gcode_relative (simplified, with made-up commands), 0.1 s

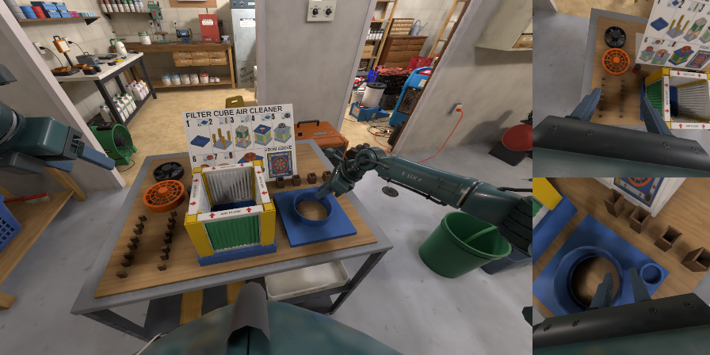R 568 -230 68, 27 42 -87, 85 -53 0, 30. L 423 319 330, 54 -2 -84, -1 -100 2, 70. Base. Head -4 41. Camera 113 -6 549, 75 -5 -66, -7 -100 0

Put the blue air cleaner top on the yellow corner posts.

T1 G91 G1 X1.3 Y1.8 Z-6.1
